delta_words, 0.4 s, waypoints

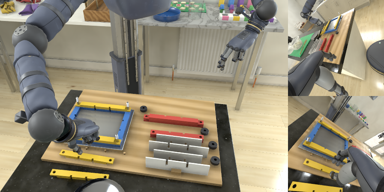R -194 558 461, 0 100 0, 37 0 93, 23, tips 15 28 124, 24 67 125, 7 66 125, -10 40 65, -21 39 58. L 349 489 829, 0 100 0, 86 0 52, 96, tips 15 12 123, 24 -105 124, 6 -106 125, -10 -40 67, -21 -39 60. Base. Camera 635, -1 62 78, 100 2 0

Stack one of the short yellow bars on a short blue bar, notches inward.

R left 4 down 2 near 13 cw 40 open 4t500497500i499502500m500501500r500500501l500500501 L right 0 tipaway 0t500500500i500500500m500500500r500500500l500500500 B500500500
